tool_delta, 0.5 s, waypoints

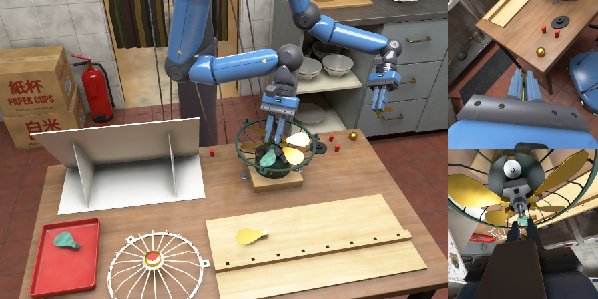R 130 738 871, -18 85 -50, 94 0 -34, 19. L 519 823 1131, -28 57 -77, -65 48 59, 11. Base. Camera 901, -1 67 75, 100 1 0

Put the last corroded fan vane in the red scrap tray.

R510500518500501500481 L500500500500500500490 B500500500
